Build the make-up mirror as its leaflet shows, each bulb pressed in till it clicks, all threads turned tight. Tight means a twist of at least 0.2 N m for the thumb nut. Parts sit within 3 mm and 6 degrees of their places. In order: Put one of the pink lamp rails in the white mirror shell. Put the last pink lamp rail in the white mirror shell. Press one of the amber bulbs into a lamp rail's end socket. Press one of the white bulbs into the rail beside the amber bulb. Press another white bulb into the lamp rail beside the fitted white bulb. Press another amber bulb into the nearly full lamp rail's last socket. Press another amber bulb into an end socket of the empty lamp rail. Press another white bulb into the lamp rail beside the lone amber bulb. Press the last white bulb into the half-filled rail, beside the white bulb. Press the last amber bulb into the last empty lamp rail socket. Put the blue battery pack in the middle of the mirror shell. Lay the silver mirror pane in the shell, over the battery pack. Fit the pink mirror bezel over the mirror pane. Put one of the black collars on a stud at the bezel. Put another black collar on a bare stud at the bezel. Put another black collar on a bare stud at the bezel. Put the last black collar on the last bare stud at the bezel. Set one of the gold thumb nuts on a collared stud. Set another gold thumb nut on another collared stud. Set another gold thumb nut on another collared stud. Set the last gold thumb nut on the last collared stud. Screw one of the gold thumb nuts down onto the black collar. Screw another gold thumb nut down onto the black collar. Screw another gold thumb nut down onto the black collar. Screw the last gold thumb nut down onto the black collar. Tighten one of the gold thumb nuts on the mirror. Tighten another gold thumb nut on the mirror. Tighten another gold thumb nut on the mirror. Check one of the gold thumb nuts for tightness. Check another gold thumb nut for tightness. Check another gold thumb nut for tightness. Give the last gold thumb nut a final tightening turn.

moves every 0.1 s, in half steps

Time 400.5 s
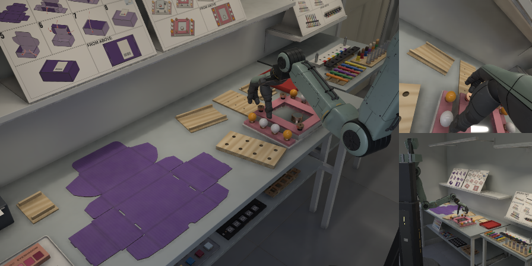C535 R550687561500600500458500591103t519492649i527619650m505608650r487548580e605652461

Rt500495499i504506499m503518500
hold
hold
hold
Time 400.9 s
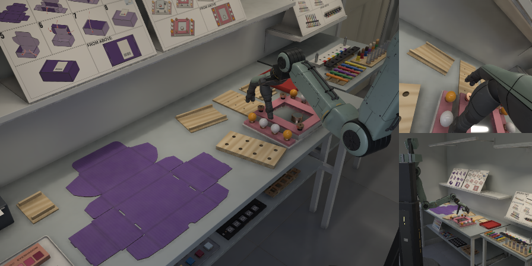C535 R550687561500600500458500591115t519487647i531626649m508625650r487548580e605652461

R502500502500494500500t500502500i500498500m500498500
R503500505500488500500t500505501i500495501m500494500
R502500509500480500500t500508501i500493500m500491500
R502500511500472500500t500509501i500494499m500490500
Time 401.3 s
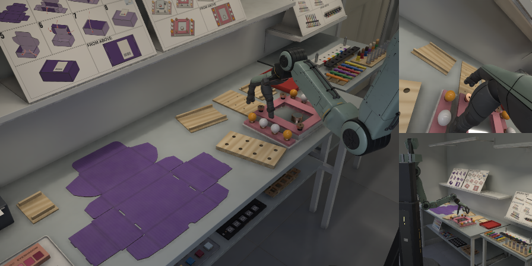C535 R550687562500600500450500586107t520492648i530618652m508619650r487548580e605651463

R504500513500468500500t500510500i500494498m500490500
R504500513500466500500t500510500i500493499m500489500
R506500511500466500500t500510500i500492500m500489500
R504500513500466500500t500511500i500490500m500489500
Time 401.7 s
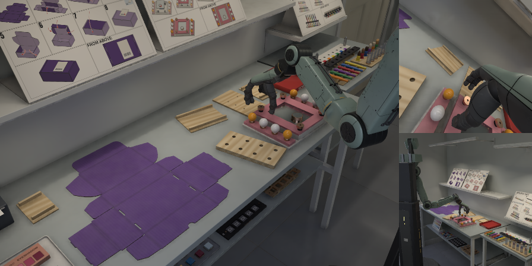C535 R551687565500600500429500571082t520505649i530608650m508605650r487548580e605650468

R504500513500466500500t500511500i500490500m500490500
R506500513500466500500t500510500i500489500m500490500
R506500513500466500500t500510500i500489500m500489500
R504500513500466502500t500509500i500489500m500494500
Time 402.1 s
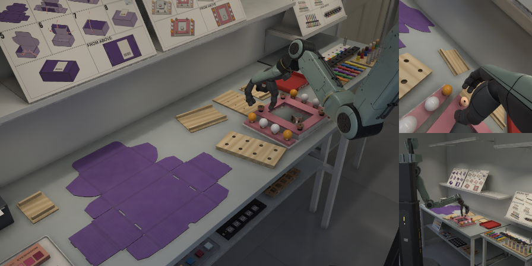C535 R552687568500600501413500550055t520518649i530594650m508592650r487548580e605648476

R504500511498466502500t500508500i500495500m500495500
R504500511498470500500t500502500i500495500m500496500
R502500509500478500500t500503500m500497500
R501500504500486500500t500504499i500497499m500498499r500500499
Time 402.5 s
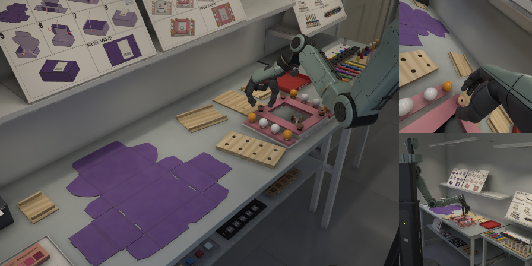C535 R553688570500600500404500529042t520525649i530586650m508586650r487548580e604644484

R502500502500492500500t500501500i500499500m500499500
Rt500501500m500500501
Rt500499501i500501501
hold
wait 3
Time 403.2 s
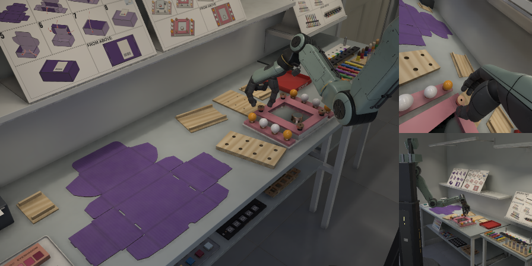C535 R553688570500600500403500526040t519526649i530586650m508586650r487548579e604644485

R500510500t500500499
R498520500500502500500
R498522500
R500518500
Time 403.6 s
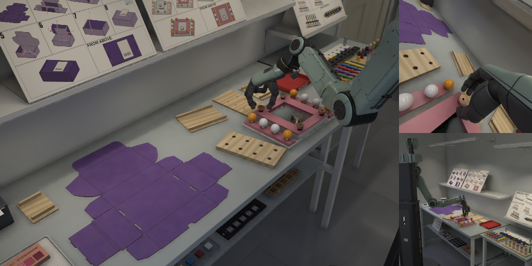C535 R552691570500600500404500527040t519526648i530586650m508586650r487548579e604644484

hold
hold
hold
Rt500503500i500495499m500495499
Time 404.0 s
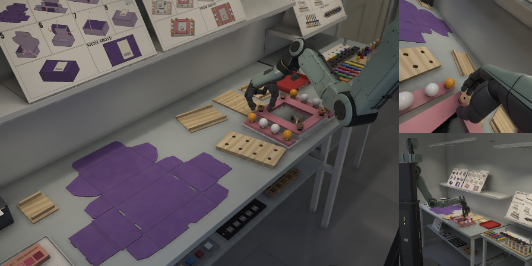C535 R553692570500600500404500527040t519526648i530586650m508585650r487548579e604644484

Rt500504500i500494499m500494499
Ri500495500m500494500
Rt500503500i500496500m500495500
Rt500503500i500496500m500495500
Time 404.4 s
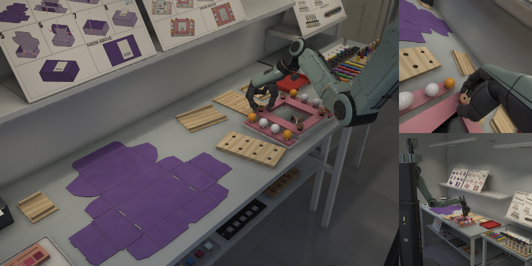C535 R553692570500600500404500527028t520531648i530579650m508578650r487548579e604644484

Rt500503500i500495500m500495500
Rt500504500i500496500m500495500
Rt500504500i500496500m500499500
Rt500504500i500501500m500501499
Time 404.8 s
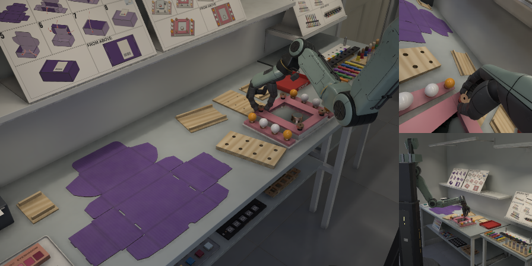C535 R552692570500600500404500527021t520535649i531575650m508575650r487548579e604644484

Rt500499500i500499500m500499499
Rt501510497i499494498m500493497r500500499
Rt502521493i498488496m499487495r500500496
Rt503529489i498484494m499484493
Ri498485495m499485494r500500496
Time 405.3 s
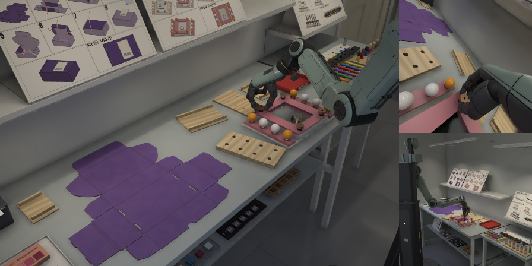C535 R553692570500600500404500526017t520537648i531573649m508573649r487548576e604644484

R500500500500508500500r500500497
R500500498500524500500r500500497
R500500498500536500500r500501497
R500500500500538500500
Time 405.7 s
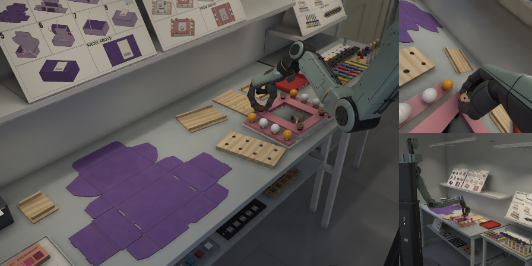C535 R553692570500600500410500545016t519538648i531573649m508573650r487549572e605646480

R500500498500540498500r500501497
R500500498500540498500
R500500500500538500500m499485493r500501497
R498500498500538500500
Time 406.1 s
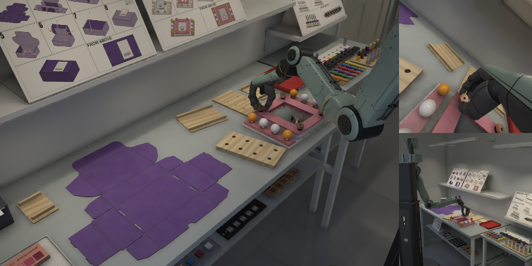C535 R553692570500600499427500569016t519538648i531573649m508573650r487550568e605648473

R498500498500540500500
R498500500500538500500r499501499
R500500500500538498500
R500500498500540498500
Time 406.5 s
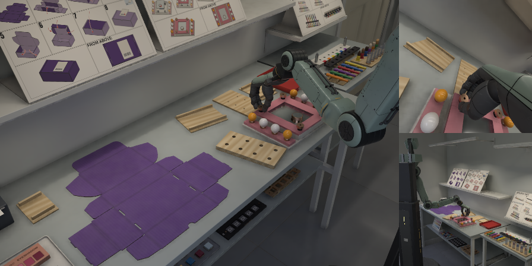C535 R552692570500600500451500587016t518537648i531573649m508573650r486551567e604650469

R500500498500540500500
R500500500500538500500
R498500500500538498500
R498500498500538498500t506528490m499484493
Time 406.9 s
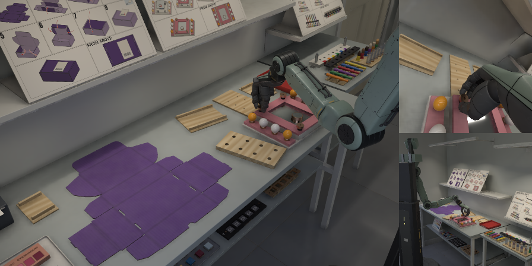C535 R552692570500600500478500598016t517538647i531572649m508573650r486551567e602650466

R498500500500530500500
R500500500500514500500
R500498500500504500500
Rt508528490
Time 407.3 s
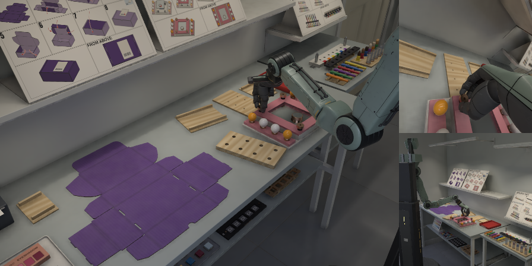C535 R552692570500600500488500599016t517537648i531572649m508573650r486551567e601650466

hold
R500500498500508500500
R500500498500520500500
R500500498500530500500
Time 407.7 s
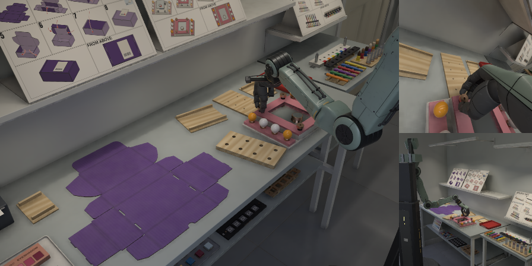C535 R552692570500600500498500600016t518537648i531572649m508573650r486551567e601650466

R498500498498532500500
R498500498498532500500
R500500498500532500500
R500498498500526498500
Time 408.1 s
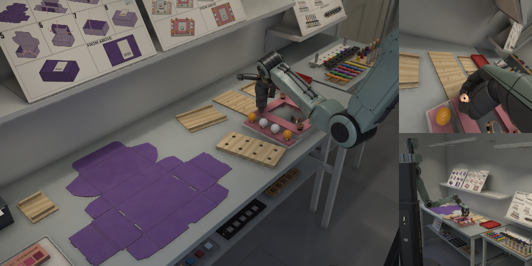C535 R552692570499600500521500598016t518538648i531573649m508573650r486551567e598649468

hold
R500500500500504500500
Rt509528490
hold
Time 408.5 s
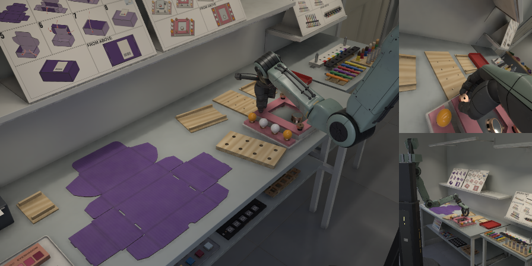C535 R552692570500600501524499597016t519538648i531573650m508573650r486551567e597649469

R498500500498508500500
R498500500498520500500
R498500500500530500500
R498500498500534500500
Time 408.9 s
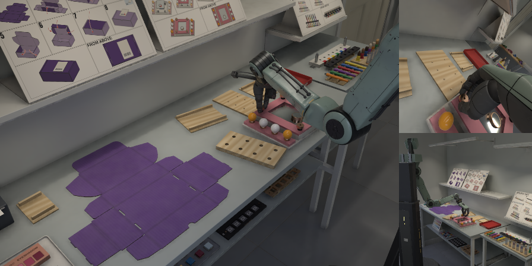C535 R552692570500600500540500592016t519537648i531573650m508573649r486551567e594648470

R498500500500534500500
R498500500500532500500
R498498500500526500500
hold
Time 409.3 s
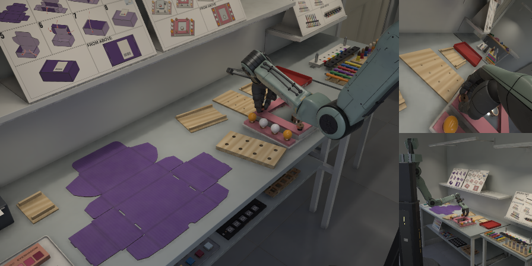C535 R552692570500600500557500582016t518538648i532573650m507572649r486551567e590646474

hold
hold
R498500500500510500500
R498500500500520500500
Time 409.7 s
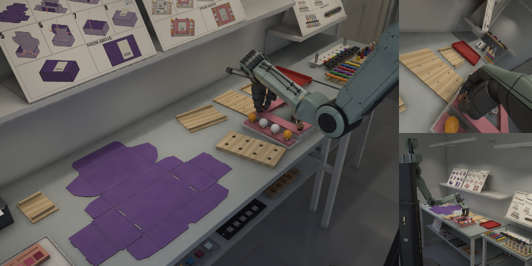C535 R552692570500600501561500579016t518538648i532573650m507572649r486551567e590645475

R498500500498522500500
R498500500498522500500t510528490i496485495
R498500500500524500500
R498500500500522500500
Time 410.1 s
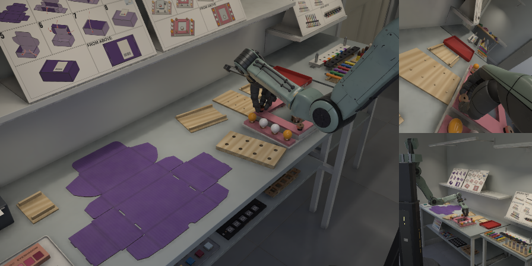C535 R552692570500600500573500568016t518538648i531573650m507572649r486551567e586643478

R498500500500514500500
hold
hold
R498500500498510500500
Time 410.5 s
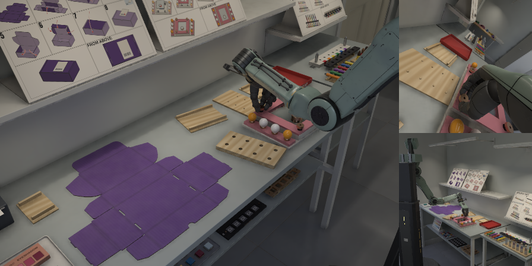C535 R552692570500600500576500565016t518538648i531573650m507572649r486551567e585642479

R498500500498518500500
R498500500500522500500
R500500500500524500500t511528490i497484494
R500500500500524500500
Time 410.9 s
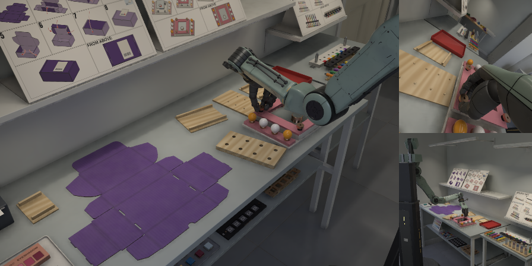C535 R552692570500600500585500552016t518538648i531573650m507572649r486551567e582640482

R498500500498522500500
R498500500498514500500
R500500500
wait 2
Rt506515496i498492497m500492496
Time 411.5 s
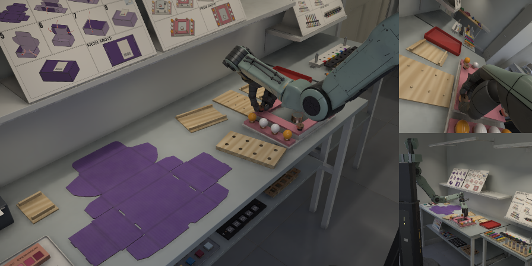C535 R552692570500600500589500546016t518538648i531573650m507573650r486551567e580638485

Rt500499500i500499500m500499500
Ri500501500m500501500
hold
Rt501500500i499501500m500500499
Rt501499500i500501500m500501500
Rt501495500i500505500m500505500r500500501
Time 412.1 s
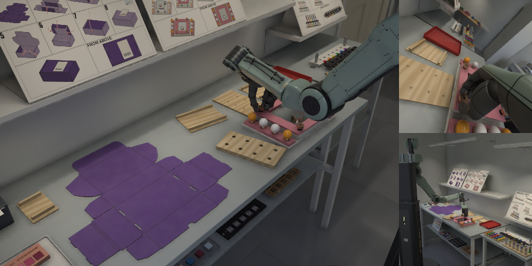C535 R552692570500600500589500545021t517535648i531576650m507575650r486551567e580638485

Rt502491500i499509499m500510500r500498506
Ri499510500m500511500r501497508
Ri500506500m501506500r501498508
Ri500502500r500499506
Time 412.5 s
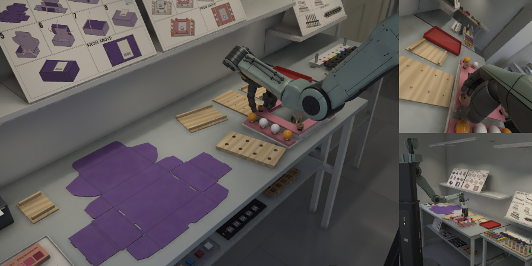C535 R552692570500600500589500545040t519527648i531586650m508586650r487548575e580638485

Rr500500504
hold
R500498500t501500501r500500501
Rr500500501
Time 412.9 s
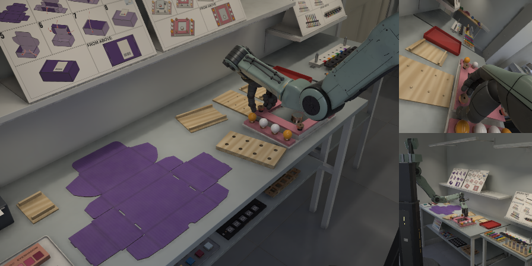C535 R552692570500600500589500545041t519526649i531586650m508586650r486548579e580638485

hold
R500490500
R500474500
R504468503500494500500
